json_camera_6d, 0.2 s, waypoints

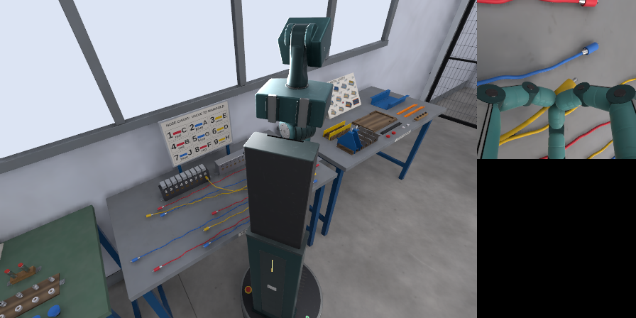R 133 68 1479, 38 33 86, 92 -20 -33, 4, tips 0 -10 138, 7 4 133, -10 6 138. Base. Camera 1030, -8 -78 -62
{"arm": {"position": [0.133, 0.068, 1.479], "rotation": [-0.067, -0.922, 0.382, 0.922, -0.204, -0.330], "gripper": 0.004, "thumb": [0.000, -0.010, 0.138], "index": [0.007, 0.004, 0.133], "middle": [-0.010, 0.006, 0.138]}, "base": [0.000, 0.000, 0.000]}

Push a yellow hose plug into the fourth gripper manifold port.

{"arm": {"position": [0.118, 0.061, 1.475], "rotation": [-0.202, -0.907, 0.368, 0.931, -0.295, -0.214], "gripper": 0.000, "thumb": [0.000, -0.004, 0.134], "index": [0.006, 0.003, 0.133], "middle": [-0.002, 0.002, 0.133]}, "base": [0.001, 0.000, 0.000]}
